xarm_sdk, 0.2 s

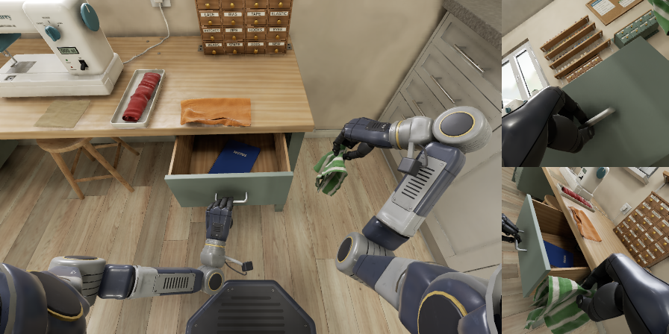R 462 -232 290, 14 16 -98, 63 75 21, 0, tips 15 39 123, 17 54 124, 7 45 62, -10 43 56, -22 42 51. L 430 66 88, 90 -14 -41, -40 6 -91, 0, tips 16 -41 123, 18 -49 123, 6 -45 63, -10 -43 56, -22 -42 51. Base. Head 0 55. Camera 107 0 744, 57 0 -82, 0 -100 0
right.set_servo_cartesian([462.4, -232.1, 289.6, 167.8, 0.0, 139.7])
right.set_gripper_position(0)
right.move_thumb(15.1, 38.7, 123.0)
right.move_index(16.7, 53.8, 124.1)
right.move_middle(6.9, 44.7, 62.3)
right.move_ring(-10.0, 42.7, 56.0)
right.move_little(-21.8, 41.8, 51.1)
left.set_servo_cartesian([429.7, 65.6, 88.4, -113.9, 0.1, -98.7])
left.set_gripper_position(0)
left.move_thumb(16.2, -40.7, 122.9)
left.move_index(17.5, -48.8, 123.1)
left.move_middle(6.4, -45.2, 63.0)
left.move_ring(-10.1, -43.4, 55.6)
left.move_little(-21.9, -41.9, 50.9)
base.move(0.0, 0.0, 0.0)
head.move(0.0, 55.1)

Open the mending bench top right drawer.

right.set_servo_cartesian([461.8, -232.5, 290.0, 167.8, 0.0, 139.7])
right.move_thumb(17.1, 54.4, 116.9)
right.move_index(19.5, 39.0, 117.8)
right.move_ring(-10.1, 43.0, 55.8)
right.move_little(-21.2, 41.0, 51.3)
left.set_servo_cartesian([426.9, 68.0, 91.1, -113.7, 0.1, -98.6])
left.move_thumb(19.2, -71.7, 106.7)
left.move_index(22.4, -22.8, 106.8)
left.move_middle(6.4, -44.5, 62.8)
left.move_ring(-10.3, -43.7, 55.4)
left.move_little(-21.3, -41.3, 51.0)
base.move(-13.6, -0.3, 0.0)
